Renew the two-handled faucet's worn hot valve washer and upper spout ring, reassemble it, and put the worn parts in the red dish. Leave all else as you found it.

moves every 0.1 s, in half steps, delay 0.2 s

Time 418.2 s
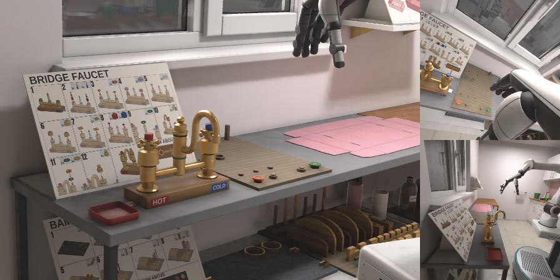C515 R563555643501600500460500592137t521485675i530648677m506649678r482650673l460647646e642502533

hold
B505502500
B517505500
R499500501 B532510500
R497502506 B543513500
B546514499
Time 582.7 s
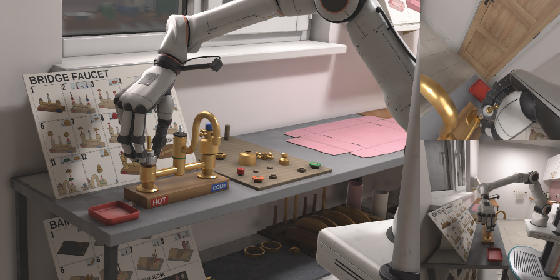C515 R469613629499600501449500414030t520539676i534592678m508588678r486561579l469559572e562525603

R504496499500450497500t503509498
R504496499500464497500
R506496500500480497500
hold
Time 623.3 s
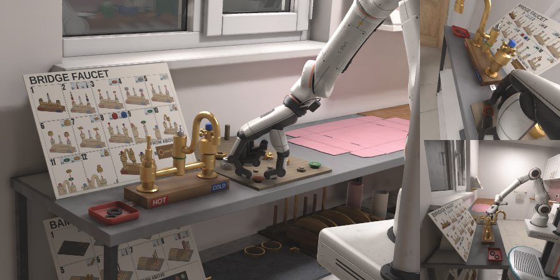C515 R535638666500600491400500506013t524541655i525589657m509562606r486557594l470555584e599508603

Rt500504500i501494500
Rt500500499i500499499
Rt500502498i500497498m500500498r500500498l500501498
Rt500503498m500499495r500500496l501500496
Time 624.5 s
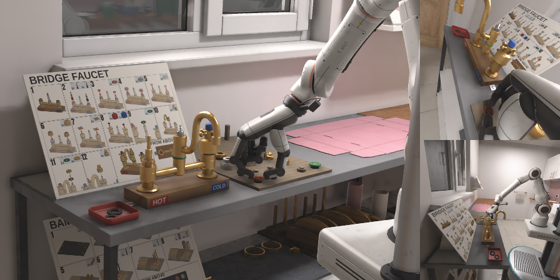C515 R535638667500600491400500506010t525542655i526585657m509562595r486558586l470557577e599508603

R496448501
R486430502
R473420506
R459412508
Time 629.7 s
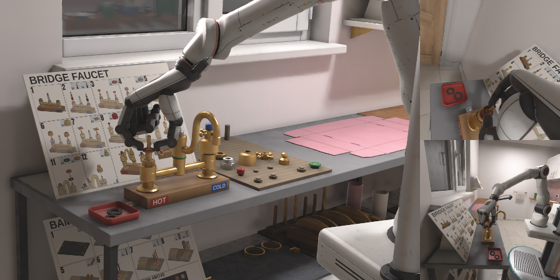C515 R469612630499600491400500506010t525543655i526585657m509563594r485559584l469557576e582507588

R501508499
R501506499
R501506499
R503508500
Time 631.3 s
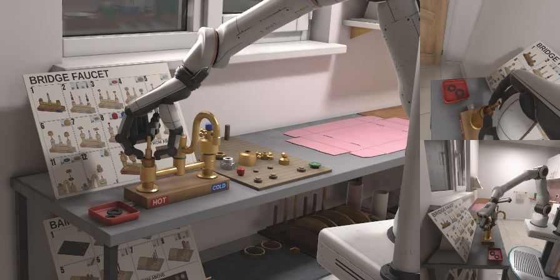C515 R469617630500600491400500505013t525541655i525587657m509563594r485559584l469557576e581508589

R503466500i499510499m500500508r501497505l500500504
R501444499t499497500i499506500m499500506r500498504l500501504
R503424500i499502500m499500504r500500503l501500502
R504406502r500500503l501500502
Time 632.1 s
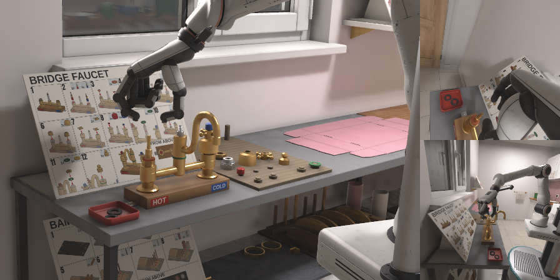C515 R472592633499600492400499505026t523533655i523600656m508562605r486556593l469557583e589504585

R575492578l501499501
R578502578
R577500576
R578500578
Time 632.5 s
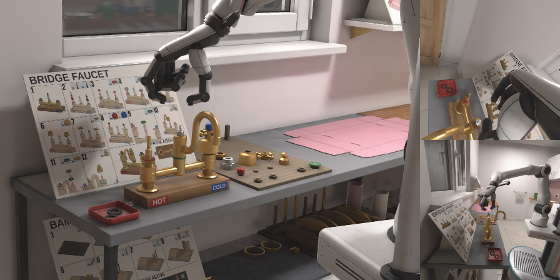C515 R488588648499600491400499505026t523533655i523600656m508562605r486557593l470556584e594503587

R579500579
R579504576
R582510576
R583520568
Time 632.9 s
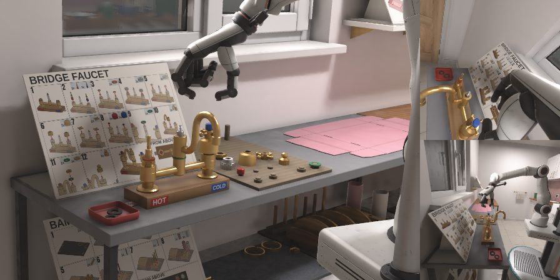C515 R502588662499600491400499505026t523533655i523600656m508562605r486557593l470556584e596504590

R587528561
R589536554
R586542548501502499500
R587548547
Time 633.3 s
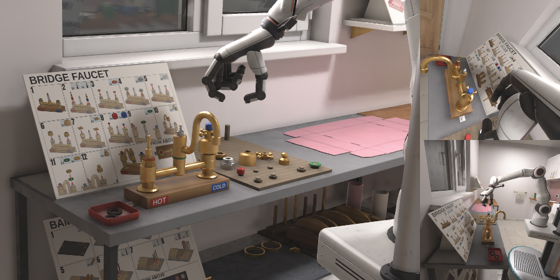C515 R523594678499600491400499505026t523533655i523600656m508562605r486557593l470556584e600505597

R589548546
R588548544
R586546543
R586546543
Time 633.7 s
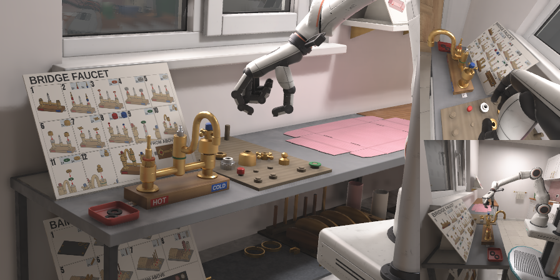C515 R542604687498600491400499506026t523533655i523600656m508562605r486557593l470556584e603507603

R588546544
R585546544
R585544544
R576540538
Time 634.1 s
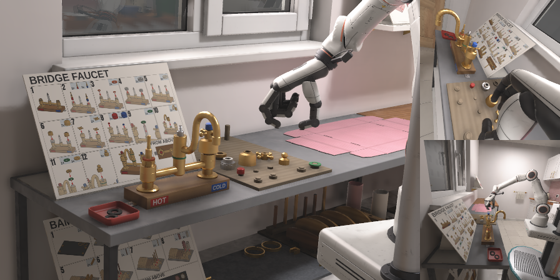C515 R560615697498600491400499506026t523533655i523600656m508562605r486557593l470556584e607511612

R563534532
R543522520
R528512512
R514506506
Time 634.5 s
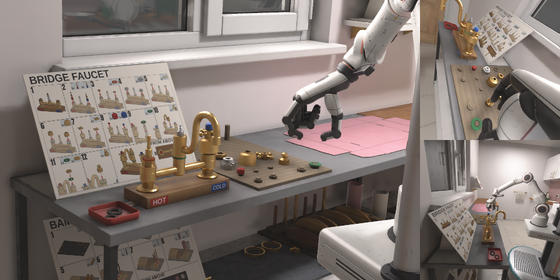C515 R574622703498600491400499506026t523533655i523600656m508562605r486557593l470556584e611515619

hold
hold
hold
hold
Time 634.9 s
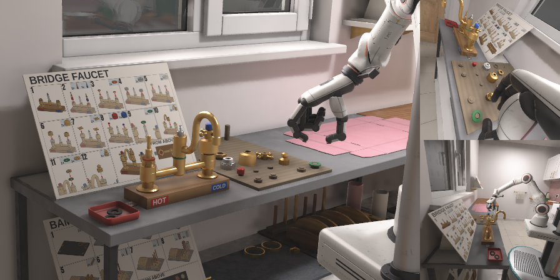C515 R576623704499600491400500506026t523533655i523600656m508562605r486557593l470556584e612516620

R499506496
R499518493
R499532490
R498542489
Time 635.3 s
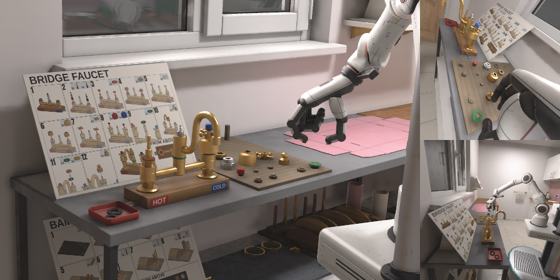C515 R576625704499600491400500506026t523533655i523600656m508562605r486557593l470556584e612516620

R499546490
R499544493
R500532494
R500522497
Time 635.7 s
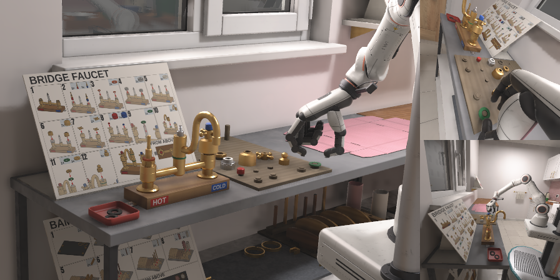C515 R575634702499600491400500506026t523533655i523600656m508562605r486557593l470556584e611518622

hold
hold
R501498499
hold
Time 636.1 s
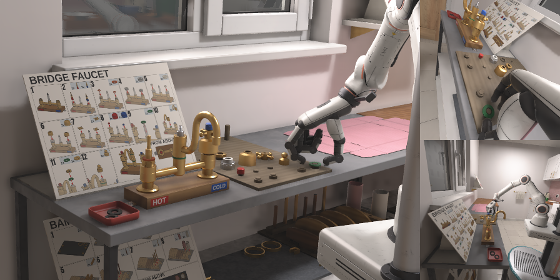C515 R575638702499600491400500506026t523533655i523600656m508562605r486557593l470556584e611519624

Rt501504500i501497500
Rt501507500i501495500
hold
Ri500495500
Ri500495500
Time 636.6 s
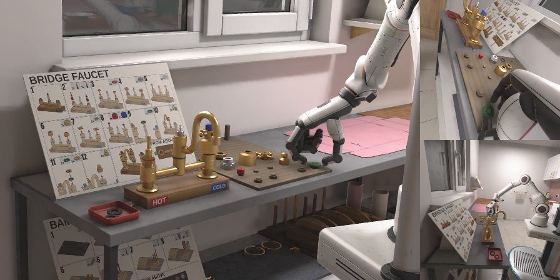C515 R575638702499600491400500506020t524538655i524596656m508562605r486557593l470556584e611519624

Rt500501500i500495500
Rt500502500i500495500
Rt500503500i500495500
Rt500503500i501495500
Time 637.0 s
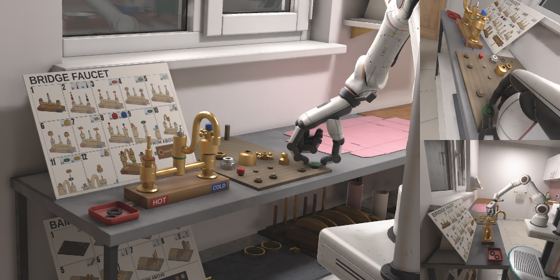C515 R575638702499600491400500506014t524541655i525590657m509562605r486557593l470556584e611519624

Rt500499499i500499499
Rt500501498i500497498m500500498r500500499l500500499
Rt500502498i500497498m500500495r500500496l501500496
Rt501504499
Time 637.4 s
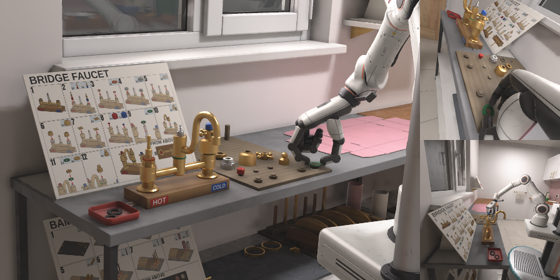C515 R575638702499600491400500506013t524541654i525588656m509562605r486557593l470556584e611519624

Rm500500495r500500496l501501496
Rm500500496r500500496l500501497
Rm500500496r500501496l500501497
Rt500503499i500497499m500501497l500501498
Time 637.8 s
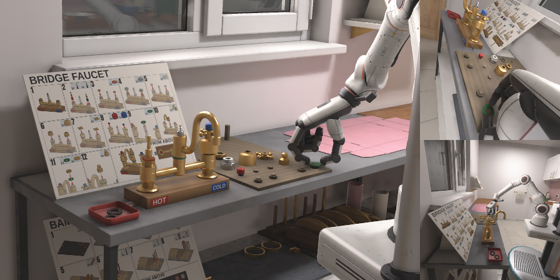C515 R575638702499600491400500506012t524542655i525588656m509562599r486557589l470556579e611519624

R499496499m500501499r499502499
R499486499
R499470499m500500501l501500501
R490452493
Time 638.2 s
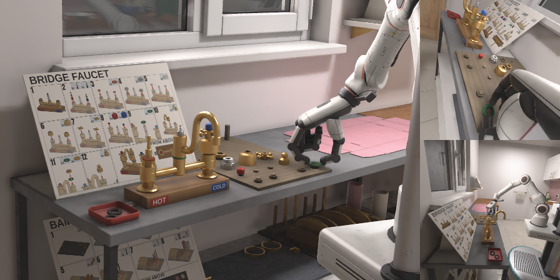C515 R575638702499600491400500506013t524542655i525588657m509562595r486558585l469558577e611519624

R475440485
R451438474
R432442465
R421446459
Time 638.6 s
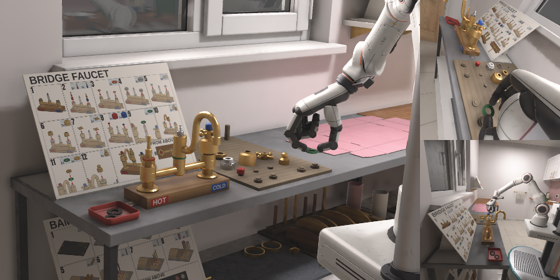C515 R569625700499600492400500506013t524542655i525588657m509562596r486559586l470558578e609514617

R421446459
R421446459
R421446459
R421446459
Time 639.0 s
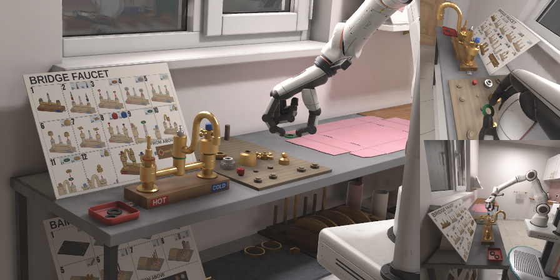C515 R554615692500600492400501506013t524542655i525588657m509562596r486559586l470558578e606510610

R421446459r500500499
R421446459l500500499
R421446459
R424446459
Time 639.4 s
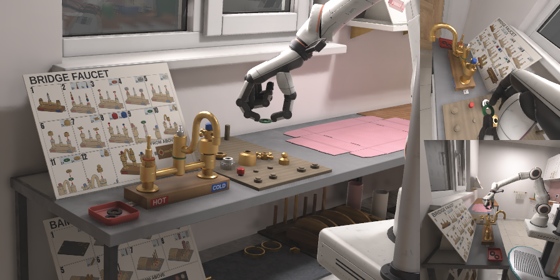C515 R534603683500600492400501506013t524542655i525588657m509562596r486559586l470558577e601506600

R422446458
R424454453
R424462445l501499501
R426472438
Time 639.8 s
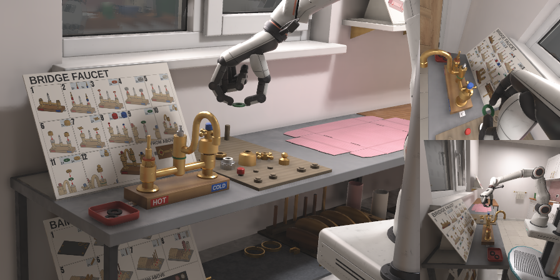C515 R516592675500600491400501506013t524542655i525588657m509562596r486558585l469558577e598505595

R429484430
R433494425
R433498423m500500499l501501499
R435502421r500501499
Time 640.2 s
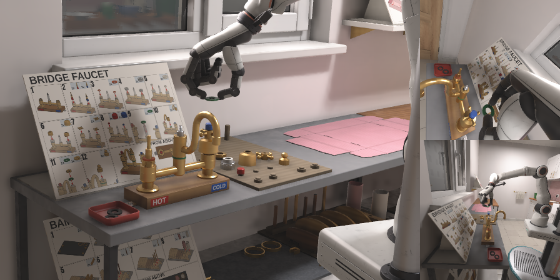C515 R500588660500600491400501506013t524542655i525588657m509562596r486558585l469557577e596504590

R440510427499500501500
R458530449m500500499
R478548474
R495548488
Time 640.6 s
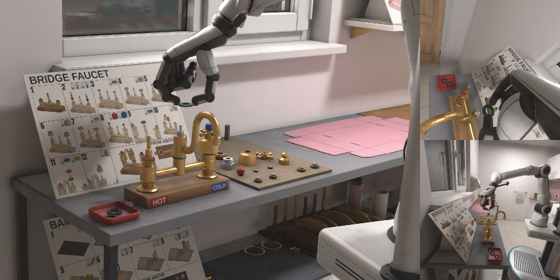C515 R486591646501600491400501506013t524542655i525588657m509562595r486559584l470558577e593504587

R503532497
R503514500
hold
Rm500500501
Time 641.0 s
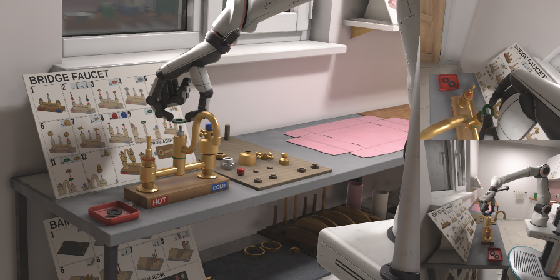C515 R485599645500600491400501506013t524542655i525588657m509562594r486559584l470558577e592504588

Rm500500502r500500501l500499501
hold
hold
hold
R504498502
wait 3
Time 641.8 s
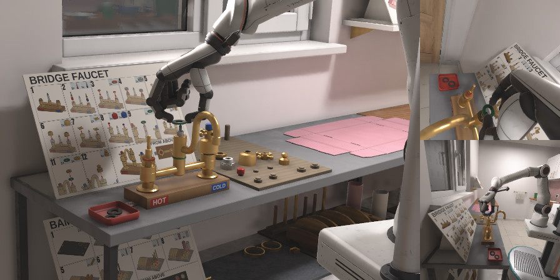C515 R485599645500600491400500506013t524542655i525588657m509562596r486559585l469557577e592504588

R507502496
R509506495
R507510496
R504512499
R503514500
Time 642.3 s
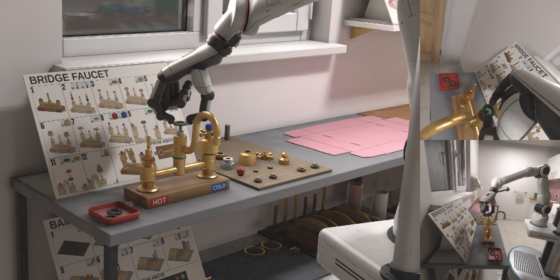C515 R486600644500600491400500506013t524542655i525588657m509562596r486559585l469557577e592504587

R501510501
R500504500
R500500497
R502500496
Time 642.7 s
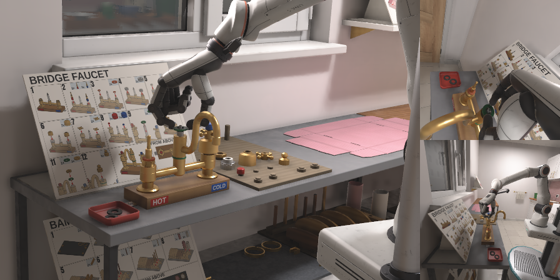C515 R486603645500600491400500506013t524542655i525588657m509562596r486559585l469557577e591504588

R504500496
hold
R506498500
hold
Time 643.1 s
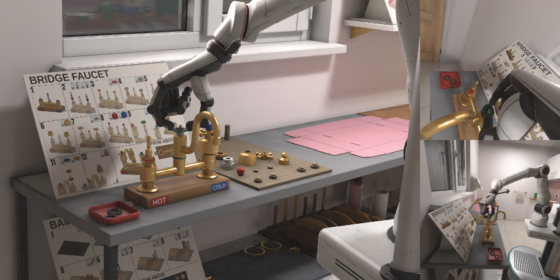C515 R486603644500600491400500506013t524542655i525588657m509562596r486559585l469557577e591504588

R506500500
R504500502
R503500503
R500500503
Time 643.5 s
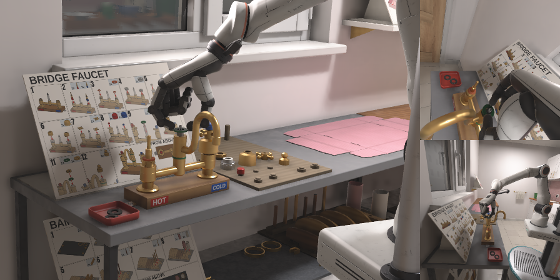C515 R486603644500600491400500506013t524542655i525588657m509562596r486559585l469557577e592504588

hold
R500500497
hold
R502498496
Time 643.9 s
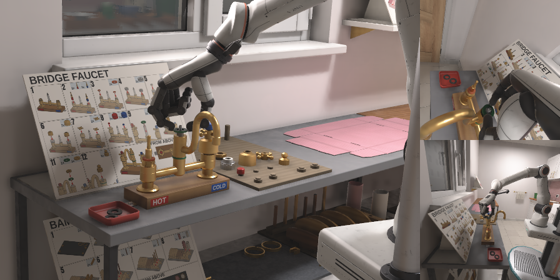C515 R486604645500600491400500506013t524542655i525588657m509562596r486559585l469557577e591505588

R503498497
R504502499
R504504499
R504504499
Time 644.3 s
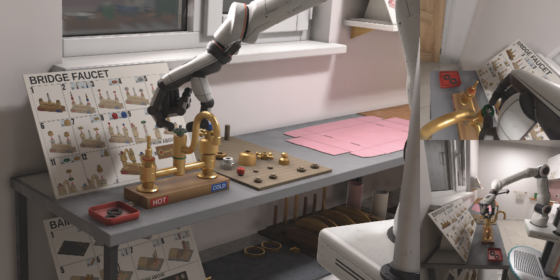C515 R486604644500600491400500506013t524542655i525588657m509562596r486559585l469557577e591504588

R503504500
R503504500
R503504500
hold
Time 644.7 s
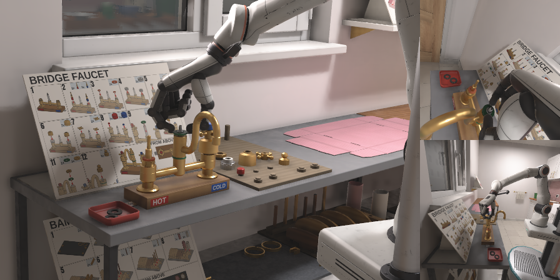C515 R486605644500600491400500506013t524542655i525588657m509562596r486559585l469557577e591505589

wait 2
Rt500501500i500499500
R501498499500498500500t500499500i500499500
Ri500501500
Rt500498500i500502500
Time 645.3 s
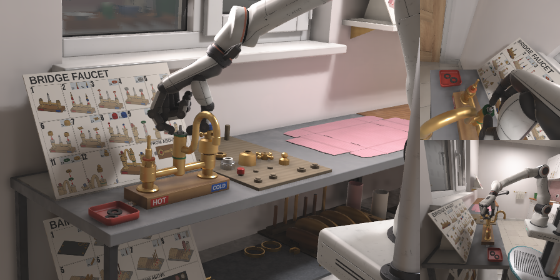C515 R486606644500600491400500506013t524542655i525588657m509562596r486559585l469557577e591505589

R504498499t500497500i500503500
R504496499t500495500i499507500m500500504r500500503l500500502
R503486500t500497500m500499506r500498504
R503476500t500499500m500500507r500497505l500500502
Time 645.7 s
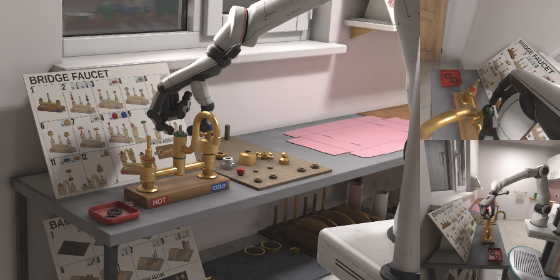C515 R486606644500600491400500505017t524539655i525591657m509562596r486559586l469557578e591505589

R503460500r500498504l501500502
R503450500m500500503r500500503l501500502
R501444499r500501502l500500502
R504448499r500501502l500500502
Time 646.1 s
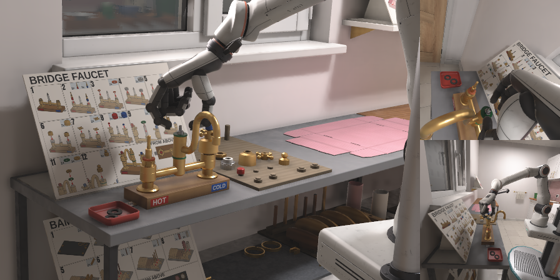C515 R486600644500600491400500505021t524537655i524596657m509562604r486556592l469557581e592504587

R503460500
R503474500l501499502
R501486499
hold
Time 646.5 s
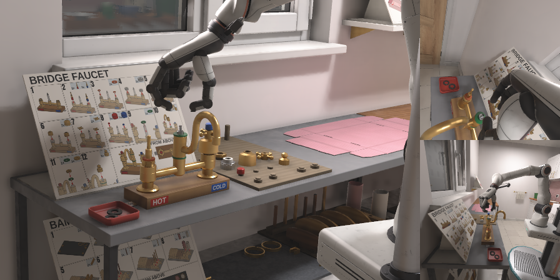C515 R486591644500600491400500505021t524537655i524596657m509562605r486557594l469557583e594503586

hold
hold
R503498500t500499501i500501502m500500501
Rt500491511i499512513m499501513
Rt499473521i502531521m498520549
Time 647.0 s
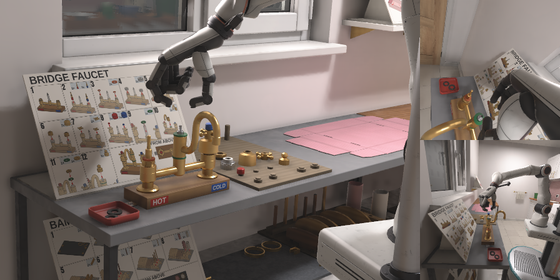C515 R486590644500600491400500505021t524537655i524597657m509561605r486557594l470556584e594503586

Rt501458519i507543516m499551566
Rt498460507i508530506m500579551
Ri507512499m502556521
Rt498490498i504507498m502534502
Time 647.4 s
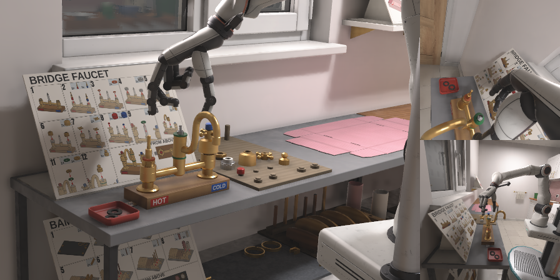C515 R486590644500600491400500505113t524494677i530642679m507614676r486557594l470556584e594503586

Rm501514498
Ri501504499m500509499
Rm500503500
R506496503501500501500t500505501i500491501m500493500
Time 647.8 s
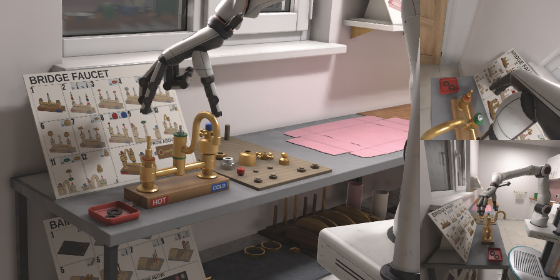C515 R486590644500600491400500505137t522484675i533649677m509649678r486557594l470556584e594503586

R512492510t500511501i500486501m500488500
R522490523503500500500t500515501i500487500m500488500
R534492542t499513500i500489500m500488500
R545496557503500500500t499512500i500488500m500488500
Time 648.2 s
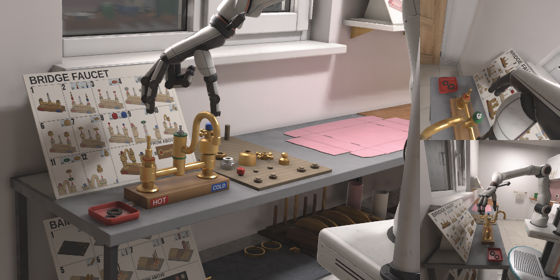C515 R488589647500600492400500505120t522496677i533635678m509638678r486557594l470556584e595503586

R554500573t500513500i500488500m500488500
R560500579503500500500t500513500i500488500m500488500
R559502581t500512500i500488500m500488500
R557512578503502497500t500510500i500488500m500488500
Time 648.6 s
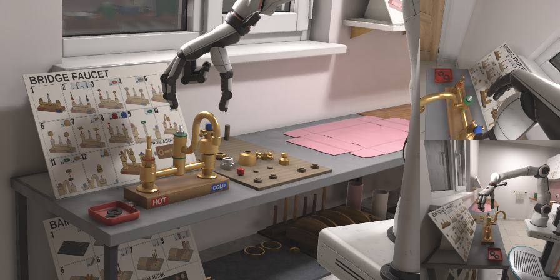C515 R499589662499600494400499505087t521512677i533619678m509622678r486557594l470556584e596504590

R552528577503502497500t500510500i500488500m500488500
R543546569504500499500t500509500i500489500m500488500
R532564563t500509500i500495500m500495500
R525576556t500507500i500497500m500495500
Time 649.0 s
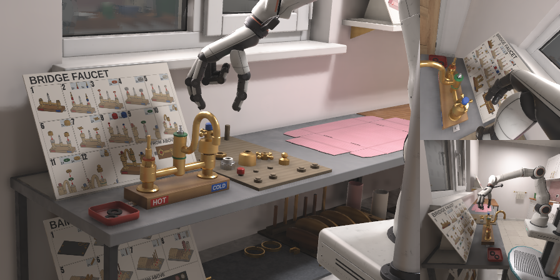C515 R510594678499600496400500506058t521525677i533603678m509606678r486557594l470556584e595506598

R521580552504500499500t500503500
R518572546506502500500t500499500m501500500
R516562537t501507499i500495499m500497499r500500498l500500499
R513546529506500500500t500502500i500499500m500499500r500499500l500500501
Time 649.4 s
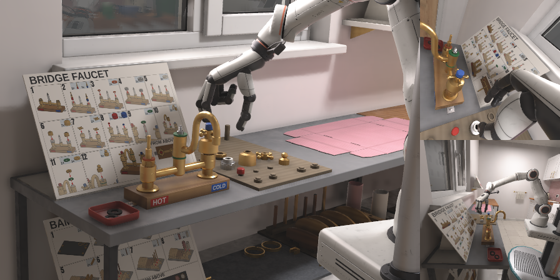C515 R515611690500600497400500506049t521531677i533601678m509602678r486557594l470556584e592512609

R508530520t500506499i500497499m500496499r500500499l500500499
R505516509t500498501i500502501m500500501r500500501l500500501
R503504503
hold
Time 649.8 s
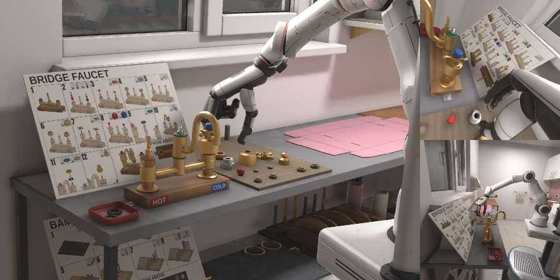C515 R517619695500600499400500506042t521536676i533597677m509599677r486557593l470556584e591514613

Rt500499500
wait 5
R502508496
R502518493
R500532489
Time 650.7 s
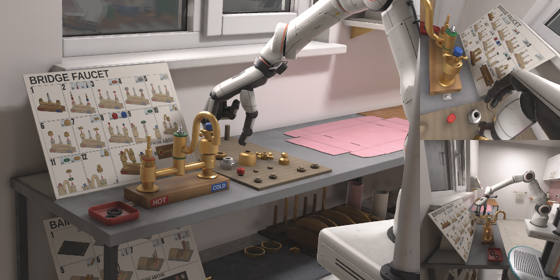C515 R517619695500600499400500506047t521533677i533600679m509600678r486557594l469556585e591515613

R500542489
R500548489
R502544493
R502532496
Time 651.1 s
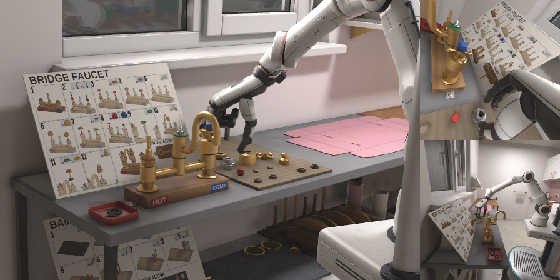C515 R517627693500600499400500506047t521533677i533600679m509600678r486557594l469556585e590516615

R501520499
R501508499
hold
hold
